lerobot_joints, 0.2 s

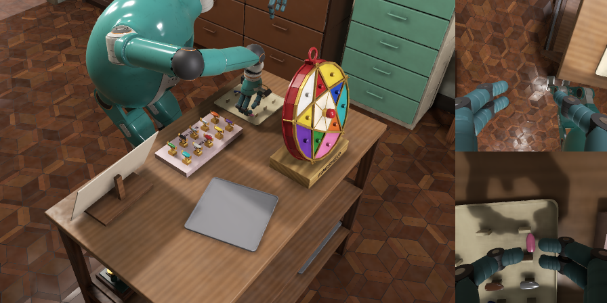R joints 128 46 -97 103 -78 71 1, 473 -29 24, 0 0 -100, -18 -98 0, 17, tips 0 -18 129, 12 16 131, -12 16 131. L joints 111 115 -57 121 -62 102 -50, 362 379 211, 0 -1 -100, 2 -100 1, 60, tips 0 39 145, 12 -38 146, -12 -38 146. Torso joints 366. Base. Camera 1063 -1255 1090, -35 64 -68, 87 50 2
{"right_j1.pos": 128.5, "right_j2.pos": 46.3, "right_j3.pos": -97.1, "right_j4.pos": 103.0, "right_j5.pos": -78.3, "right_j6.pos": 71.3, "right_j7.pos": 0.8, "right_grip.pos": 13, "right_thumb_x.pos": 0.0, "right_thumb_y.pos": -17.6, "right_thumb_z.pos": 129.2, "right_index_x.pos": 11.5, "right_index_y.pos": 16.4, "right_index_z.pos": 130.6, "right_middle_x.pos": -11.5, "right_middle_y.pos": 16.4, "right_middle_z.pos": 130.6, "left_j1.pos": 110.5, "left_j2.pos": 114.7, "left_j3.pos": -57.2, "left_j4.pos": 121.3, "left_j5.pos": -61.8, "left_j6.pos": 102.1, "left_j7.pos": -50.0, "left_grip.pos": 47, "left_thumb_x.pos": 0.0, "left_thumb_y.pos": 38.6, "left_thumb_z.pos": 145.4, "left_index_x.pos": 11.5, "left_index_y.pos": -38.4, "left_index_z.pos": 146.4, "left_middle_x.pos": -11.5, "left_middle_y.pos": -38.0, "left_middle_z.pos": 146.2, "t1.pos": 366.1, "forward.pos": 0.0, "left.pos": 0.0, "turn_left.pos": 0.0}

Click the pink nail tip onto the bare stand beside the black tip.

{"right_j1.pos": 128.2, "right_j2.pos": 46.1, "right_j3.pos": -97.2, "right_j4.pos": 103.0, "right_j5.pos": -78.6, "right_j6.pos": 71.1, "right_j7.pos": 0.8, "right_grip.pos": 14, "right_thumb_x.pos": 0.0, "right_thumb_y.pos": -18.1, "right_thumb_z.pos": 129.5, "right_index_x.pos": 11.5, "right_index_y.pos": 16.9, "right_index_z.pos": 130.8, "right_middle_x.pos": -11.5, "right_middle_y.pos": 16.8, "right_middle_z.pos": 130.8, "left_j1.pos": 110.5, "left_j2.pos": 114.7, "left_j3.pos": -57.2, "left_j4.pos": 121.3, "left_j5.pos": -61.8, "left_j6.pos": 102.1, "left_j7.pos": -50.0, "left_grip.pos": 48, "left_thumb_x.pos": 0.0, "left_thumb_y.pos": 39.3, "left_thumb_z.pos": 145.3, "left_index_x.pos": 11.5, "left_index_y.pos": -38.3, "left_index_z.pos": 146.4, "left_middle_x.pos": -11.5, "left_middle_y.pos": -38.7, "left_middle_z.pos": 146.3, "t1.pos": 366.1, "forward.pos": 0.0, "left.pos": 0.0, "turn_left.pos": 0.0}
